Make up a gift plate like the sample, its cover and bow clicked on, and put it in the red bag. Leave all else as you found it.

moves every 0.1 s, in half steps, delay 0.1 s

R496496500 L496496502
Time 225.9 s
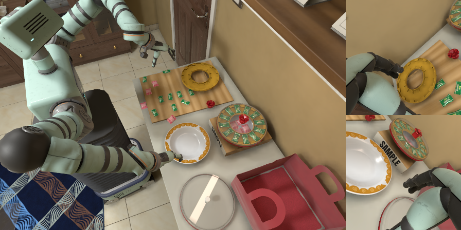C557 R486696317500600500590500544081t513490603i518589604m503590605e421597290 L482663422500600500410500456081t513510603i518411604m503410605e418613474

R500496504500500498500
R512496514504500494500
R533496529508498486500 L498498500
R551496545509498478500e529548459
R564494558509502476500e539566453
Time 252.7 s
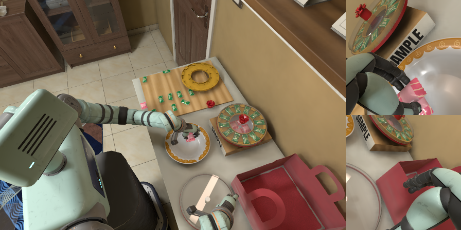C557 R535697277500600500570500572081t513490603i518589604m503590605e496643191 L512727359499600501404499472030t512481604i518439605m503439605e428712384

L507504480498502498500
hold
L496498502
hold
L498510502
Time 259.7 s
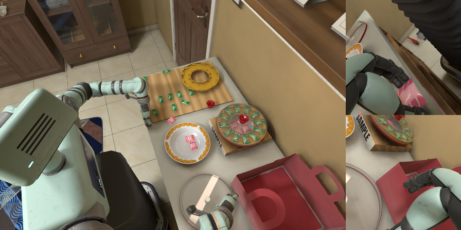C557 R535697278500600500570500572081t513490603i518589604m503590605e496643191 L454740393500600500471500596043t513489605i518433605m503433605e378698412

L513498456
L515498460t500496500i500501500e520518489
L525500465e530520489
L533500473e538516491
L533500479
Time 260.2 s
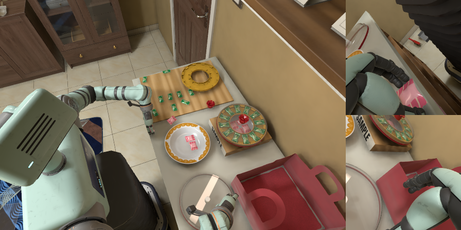C557 R535697278500600500570500572081t513490603i518589604m503590605e496643191 L459740380500600500471500596044t513490605i518433605m503433605e384702410

L532498483t500495500
L518498490
Lt500496500
Lt500499500i500501500
Lt500501500i500499500m500499500
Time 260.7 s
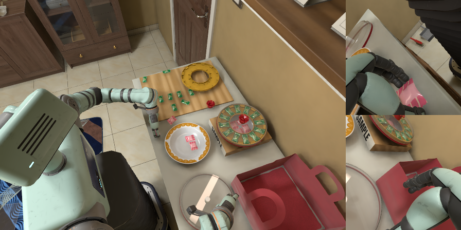C557 R535697278500600500570500572081t513490603i518589604m503590605e496643191 L466740377500600500471500596044t513490605i518433605m503433605e391704409

Lt500502500
Lt500502500i500498500m500498500
Lt500503500i500497500m500497500
Lt500504500i500497500m500496500
Lm500496500
hold
Lt500501500
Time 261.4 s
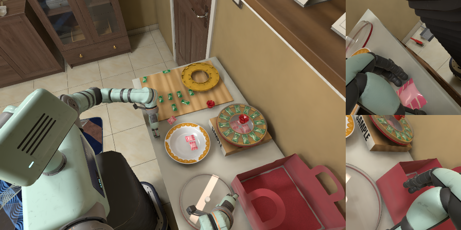C557 R535697278500600500570500572081t513490603i518589604m503590605e496643191 L466740377500600500471500596053t513494605i518429605m503429605e391704409

L500496498500496500500t500497500i500503501m500502501
L500488498500478500500t500495500m500504501
L498480500500460500500i500503500
L496482500500448500500t500498500m500501500e464508491
L496486500500442500500t500493499i500505499m500502499e462514483
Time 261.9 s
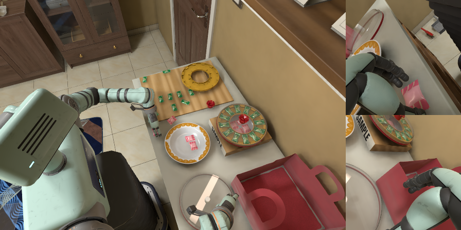C557 R535697278500600500570500572081t513490603i518589604m503590605e496643191 L466737377499600500451500587046t513491605i518432606m503432606e387704409

L498486500500440500500t499499500i500501500m500501500e465514481
L500486500500440500500i500499500e469514481
L500488500500440498500i500498500e475518479
L498488498502440498500e479522475
L498486498500440500500e487522470
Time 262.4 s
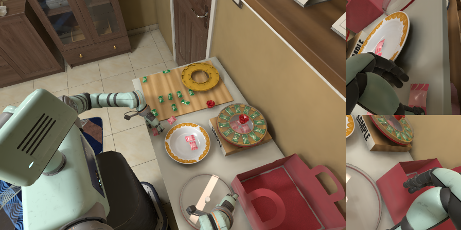C557 R535697278500600500570500572081t513490603i518589604m503590605e496643191 L466734377500600500411500546044t513489605i518433605m503433606e378708404

L498486500500440500500e495524468
L498488500500440500500m500499500e503530466
L500490500500440500500e511534460
L500498500500442500500
L500508498500450500500
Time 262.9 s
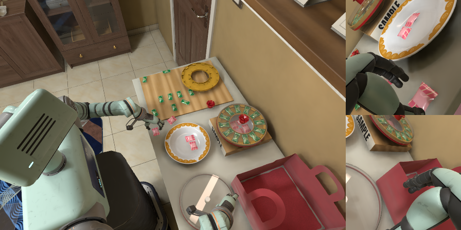C557 R535697278500600500570500572081t513490603i518589604m503590605e496644191 L466732377500600499401500489044t512489605i518433605m503432606e377715395

L498506498502470500500
L496500500502490500500
hold
hold
hold
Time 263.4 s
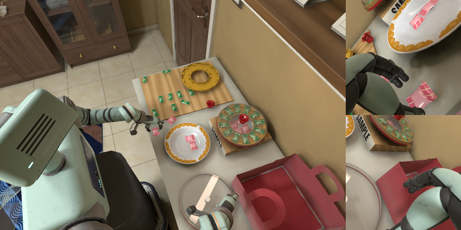C557 R535697278500600500570500572081t513490603i518589604m503590605e496643191 L466733377500600500404500471044t512489605i518433605m503432606e379720388

hold
hold
L498500500
hold
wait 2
L500510500500496500500
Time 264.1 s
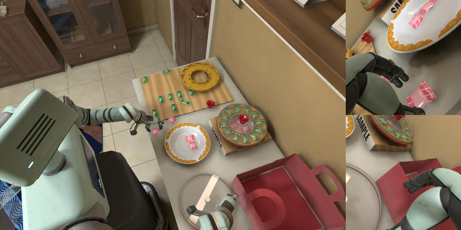C557 R535697278500600500570500572081t513490603i518589604m503590605e496643191 L466733377500600500404500471044t512489605i518433605m503432606e379720388

L500524500500494500500
L500526500
L498522500t500497500i500503500m500503500
L498512500t500491500i500508500m500509500
Lt500488500i500511500m500512500
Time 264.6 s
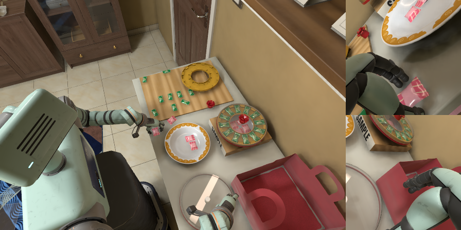C557 R535697278500600500570500572081t513490603i518589604m503590605e496643191 L466739377500600500405500468042t512488605i518434605m503433606e377720386

Lt500496500i500502500m500502500
Lt501493498i500504499m500502499
Lt501489497i499505498m501502498
L498496500
L500478498500512500500i500507499m500504499
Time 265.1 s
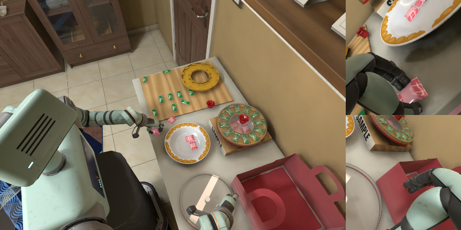C557 R535697278500600500570500572081t513490603i518589604m503590605e496643191 L466740377500600500405500468030t513481604i518439605m503439605e376720386

L506456494500526500500
L516448488500540500500
L528452481498552500500
L537462475498556500500
L543472469500556500500
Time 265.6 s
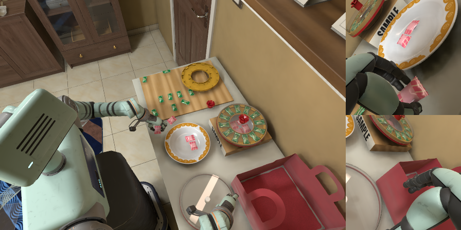C557 R535697278500600500570500572081t513490603i518589604m503590605e496643191 L472729373499600500400499503030t513482604i518440605m503439605e384716396

L547484465500556500500e567484520
L551490465498556500500e568488510
L551494463498556498500e570486506
L549496465500556498500e572486500
L549496465498556500500e576486494
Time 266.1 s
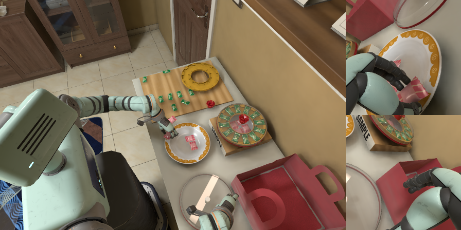C557 R535697278500600500570500572081t513490603i518589604m503590605e496643191 L486726364500600500416499554030t513482604i518440605m503439605e402710402

L549496465498556500500e580482488
L549498465500556498500e580480482
L549500465500556498500e579478476
L545506467500554500500e577478468
L539510471500548500500
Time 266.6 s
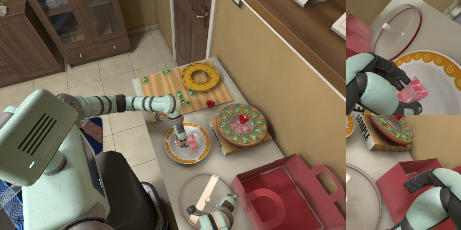C557 R535697278500600500570500572081t513490603i518589604m503590605e496643191 L500727354499600500456500590030t513482604i518440605m503439605e425705398

L522508481500528498500
hold
hold
L496496502
hold
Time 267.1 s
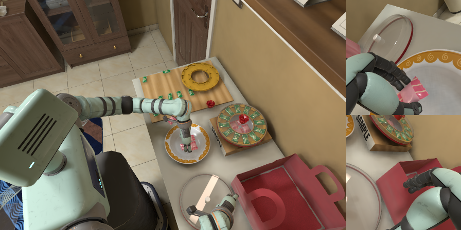C557 R535697278500600500570500572081t513490603i518589604m503590605e496643191 L504729350500600500473500596030t513482604i518440605m503439605e433702393

hold
L498522502
L498544502
L496538502
L496520502t500493499i499505499m500503500
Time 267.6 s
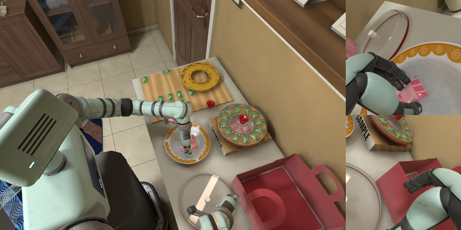C557 R535697278500600500570500572081t513490603i518589604m503590605e496643191 L505735351500600500473500596030t513482604i518440605m503439605e432704392

L496508500t500498500i500502500m500501500
Lt500501500i500499500m500499500
Lt500501500m500498500
Lt500501500i500498500m500498500
hold
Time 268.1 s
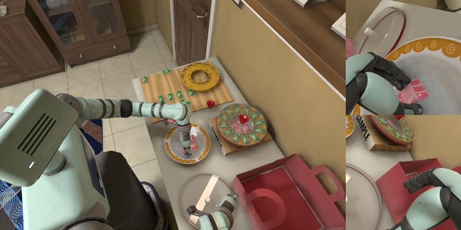C557 R535697278500600500570500572081t513490603i518589604m503590605e496643191 L504737351500600500473500596033t512483604i518438605m503438605e431706391

L498492502500498500500t500502500i500498500m500498500
L498468504500484500500t500507500i500492500m500493500
L494446508500468498500t500512500i500489500m500489500
L487450524500454500500i500490500
L481466541500444500500e457508525
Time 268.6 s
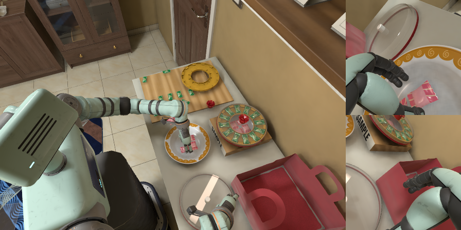C557 R535697278500600500570500572081t513490603i518589604m503590605e496643191 L504730352500600500456500590049t512491604i518429605m503429605e430705394

L477484553500442500500e447516521
L476494559498442500500e442516520
L476498561500440500500e444514515
L476498559500440500500e448512511
L474500559500442500500e450512507
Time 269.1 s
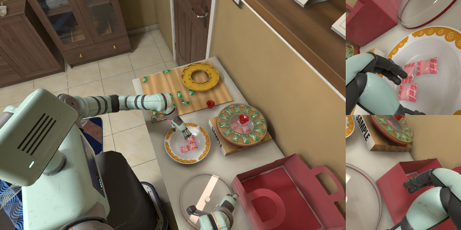C557 R535697278500600500570500572081t513490603i518589604m503590605e496643191 L498727367500600500414500552057t512496604i518426605m503426605e415708400

L476500559500442500500e456512503
L476500559502442500500e462510501
L476500559502442500500e468510497
L475500557500440500500
L475506555500440500500
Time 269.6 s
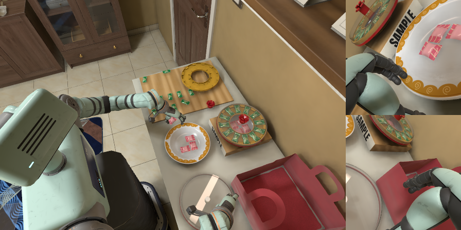C557 R535697278500600500570500572081t513490603i518589604m503590605e496643191 L492727384500600500400500497057t512496604i518426605m503426605e403711401

L481524545502444500500
L487536530502452500500
L492524514500472500500
L496506502500490502500
hold
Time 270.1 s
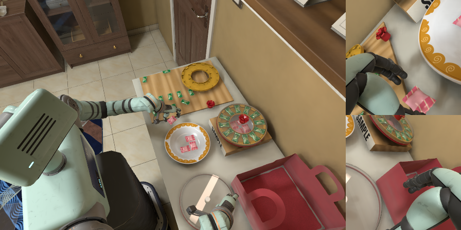C557 R535697278500600500570500572081t513490603i518589604m503590605e496643191 L488733393500600499409500458057t512496604i518426605m503426605e398715396

L498498500
L498500500
L500512498
L500526498502500498500
L498526498
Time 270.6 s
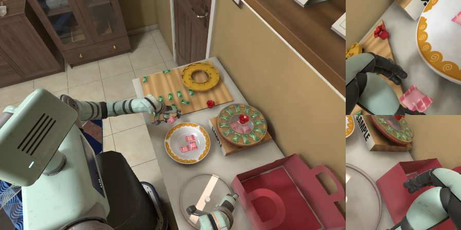C557 R535697278500600500570500572081t513490603i518589604m503590605e496643191 L488735393499600500410499457057t512496604i518426605m503426605e398716395

L498522498t500496500i500503500m500503500
L498512500t500494500i500505500m500505500
Lt500494500
Lt500495500i500505500m500505500
Lt500499500i500501500m501500500
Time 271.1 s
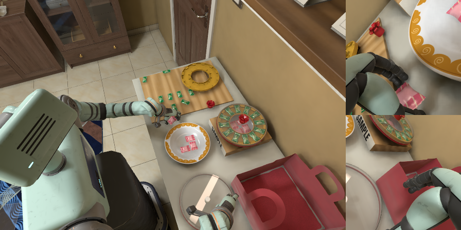C557 R535697278500600500570500572081t513490603i518589604m503590605e496643191 L488740392500600501410501457050t512492604i518430605m503429605e397717394

Lt501494500i499503500m500502500
Lt501492500i499504500m500502500
hold
Lt500493500i500504500m500503500
Lt500493500i500504500m500503500
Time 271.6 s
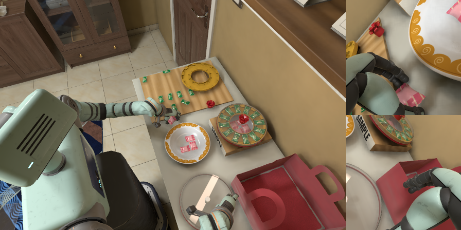C557 R535697278500600500570500572081t513490603i518589604m503590605e496643191 L488740392500600501410500457043t513488605i517434605m503431605e397717394

L496500498500498500500m500504500
L482500490500486500500t500495500i500502500
L467502481500470500500t501497500
L459502475500464500500t500499500i500499500m501503500
L457502473500464500500
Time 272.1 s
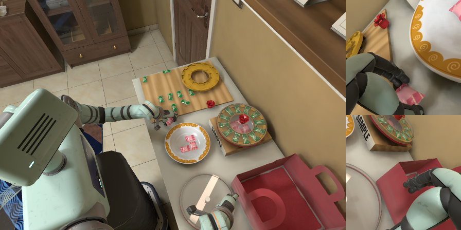C557 R535697278500600500570500572081t513490603i518589604m503590605e496643191 L484740390500600501417500444040t513486605i518436605m503430606e395720390

L459502475500464500500
L463502479500466500500t500500499m500503500
L476502487500478502500t500500499m500501500
Lt500501500m499500500
Li500499500m500499500
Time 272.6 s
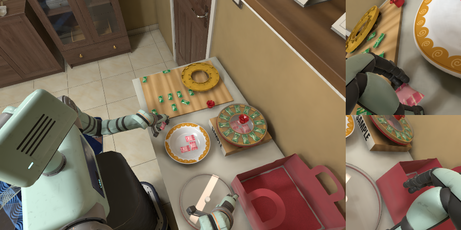C557 R535697277500600500570500572081t513490603i518589604m503590605e496643191 L476740384501600501434501425042t513487604i518435605m503429606e393726375

L496500502t500502501i500498500m500498500
Lt500503500i500496500m500497500
Lt500507500i500492500m500495500
Lt499508500m500495500
Lt499508500i500496500m500495500
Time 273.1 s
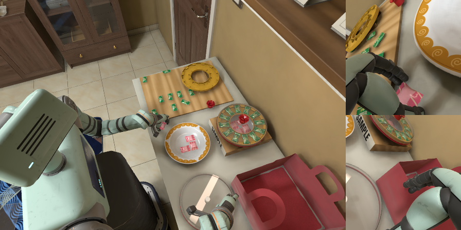C557 R535697278500600500570500572081t513490603i518589604m503590605e496643191 L476740384500600501434500425049t513490605i518430606m503426605e393726374

Lt500506500m500496500
L498498500500502500500t500498500i500502500m500502500
L498490500500520500500t500496500i500504500m500505500e491490532
L498480502498540500500m500505500e482480559
L496478502498550500500t500496500i500503500m500505500e476470569
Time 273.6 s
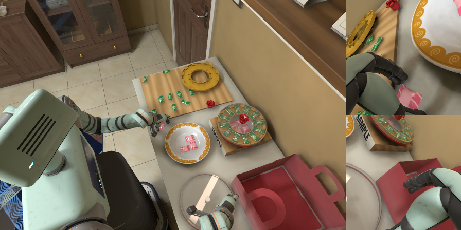C557 R535697277500600500570500572081t513490603i518589604m503590605e496644191 L476739384500600501427500432051t513492605i518430605m503427605e392726377

L496482502498556498500t500500499i500501500m500501500e472464573
L496484502500560498500t500496500i500503500m500502500
L496484502500560500500t500499500i500501500m500502500
L496484502498560500500t500497500i500502500m500501500
L496484502498560500500t500499500i500499500m500502500
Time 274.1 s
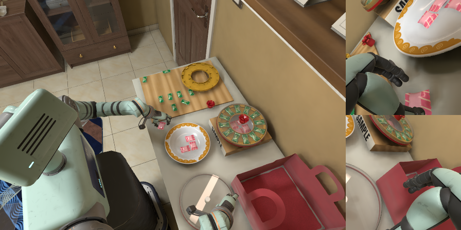C557 R535697278500600500570500572081t513490603i518589604m503590605e496643191 L475734385500600501402500480045t513489604i518433605m503430605e385716396

L496484502498560500500t499500500
L494486504500558500500t500501500i500499500e499464536
L494496504500556500500e501474524
L496506502498552500500
L498504502498532498500
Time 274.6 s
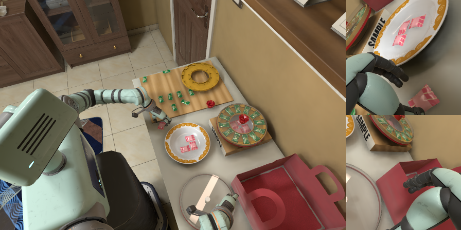C557 R535697278500600500570500572081t513490603i518589604m503590605e496643191 L474733385500600501406500535044t513489604i518432605m503432605e383705408

hold
hold
hold
L494504500500484502500
L492510500500472502500
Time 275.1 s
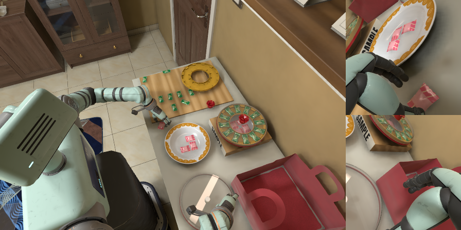C557 R535697278500600500570500572081t513490603i518589604m503590605e496643191 L474733386501600500409501542045t513489604i518432605m503432605e384703409

L494514500500480502500
L496518500
L498520500
L498520498t500497500i500503500m500503500
L498512500t500492500i500508500m500508500
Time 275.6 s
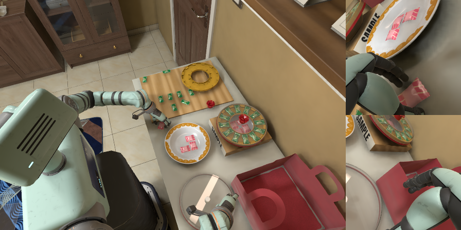C557 R535697278500600500570500572081t513490603i518589604m503590605e496643191 L474739386499600500405499531045t513489604i518432605m503432605e381706406

L498502500t500488500i500512500m500512500
Lt500496500i500503500m500501500
Lt501492499i500506499m500502499
Lt501490497i500506498m500502498
L498496500t501490498m500503499
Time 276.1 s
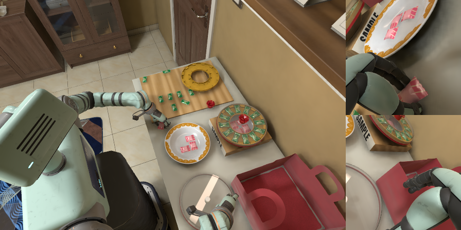C557 R535697278500600500570500572081t513490603i518589604m503590605e496643191 L474740385500600500405500531031t513482604i518438606m503438605e381707405

L500480498502494500500t500490498i500508498m500504499
L504460494502488500500
L516446482500480500500e532500505
L531444465500470500500e556510497
L551458447500464500500e584520482
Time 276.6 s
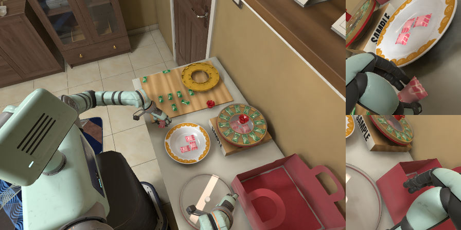C557 R535697278500600500570500572081t513490603i518589604m503590605e496643191 L476731383499600500402499519030t512482604i518439605m503439605e385706407

L566474432500460500500e605528461
L568486428500458500500
L564494430500462498500
L552504441500468498500
L539512455500474498500
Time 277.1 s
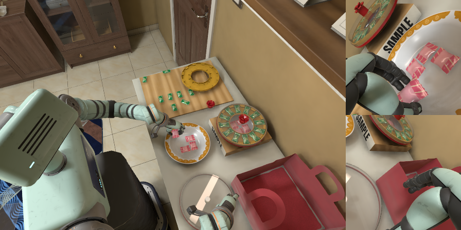C557 R535697278500600500570500572081t513490603i518589604m503590605e496643191 L494727365499600500402499482030t512482604i518439605m503439605e411713395

L521508475500484498500
hold
hold
L496498502
hold
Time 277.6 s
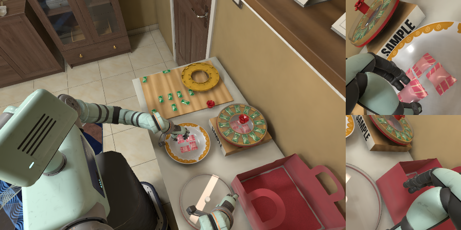C557 R535697278500600500570500572081t513490603i518589604m503590605e496643191 L499729360499600500404500472030t512482604i518439605m503439605e418716388

L498498500
L498512500
L498534502
L498540502
L498530502
L498514502t501495499i500503500m500502500
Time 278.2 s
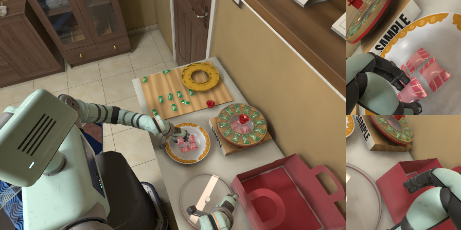C557 R535697278500600500570500572081t513490603i518589604m503590605e496643191 L499735360499600500404500473030t512482604i518439605m503439605e415716388

L498504500t500499500i500501500m500501500
Lt500501500i500499500m500499500
Lt500502500i500499500m500498500
Li500498500
Lt500501500m500498500
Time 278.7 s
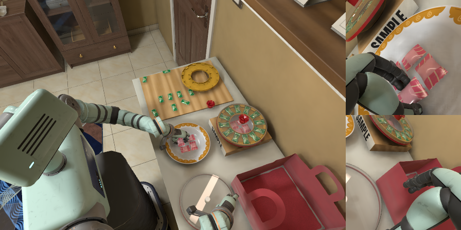C557 R535697278500600500570500572081t513490603i518589604m503590605e496643191 L499737360500600500404500473033t512483604i518438605m503438605e415717388

L498476506t500505500i500495500m500495500
L498442512498494500500t500511500i500489500m500490500
L505436540500488500500t500516500i500484500m500485500
L512456586500484500500t500517500i500483500m500483500
L517476618500482500500m500488500
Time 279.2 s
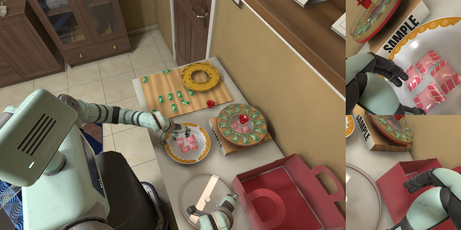C557 R535697277500600500570500572081t513490603i518589604m503590605e496643191 L500728364500600500405500468052t512493605i518428605m503428605e417715388

L519484630500482500500e495466552
L519486630502480500500e499464548
L519488628502480498500
L521486627502480498500
L519488628502480500500
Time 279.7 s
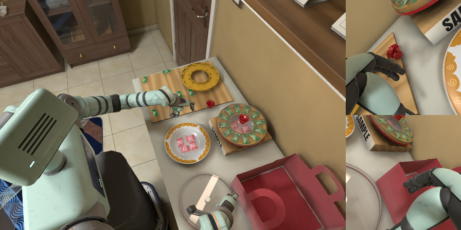C557 R535697278500600500570500572081t513490603i518589604m503590605e496643191 L506724399499600499412499452076t512505604i518416605m503416605e417706401

L519488628502480500500
L519488628502480498500
L519488626502482498500
L519490620502482498500
L515504602502484498500
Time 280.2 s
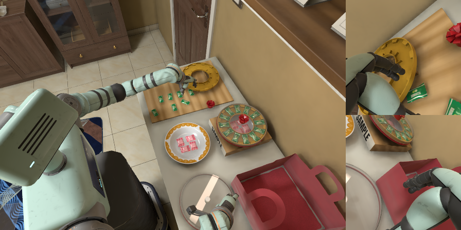C557 R535697278500600500570500572081t513490603i518589604m503590605e496643191 L512721434499600499423499436076t512505604i518416605m503416605e423695408

L510526572502486500500
L505530542502490500500
L502516514
hold
hold
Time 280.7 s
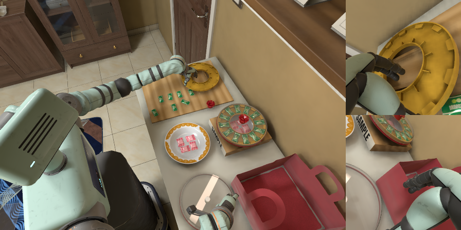C557 R535697278500600500570500572081t513490603i518589604m503590605e496643191 L515726452500600499430499428076t512505604i518416605m503416605e429688409

hold
hold
L500512500502500500500
L500528502
L500528500
